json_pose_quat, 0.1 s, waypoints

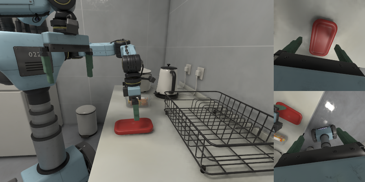R 477 1 258, 0 0 -100, 0 -100 0, 110. L 555 220 80, 7 7 -100, 70 -71 0, 110. Camera 887 -176 345, -60 73 -31, 77 64 2
{"right": {"position": [0.477, 0.001, 0.258], "rotation": [0.000, 1.000, 0.000, 0.000], "gripper": 0.110}, "left": {"position": [0.555, 0.220, 0.080], "rotation": [0.017, -0.924, -0.379, -0.046], "gripper": 0.110}}

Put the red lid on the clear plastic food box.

{"right": {"position": [0.476, 0.001, 0.258]}, "left": {"position": [0.562, 0.211, 0.079], "rotation": [0.012, -0.924, -0.380, -0.035]}}
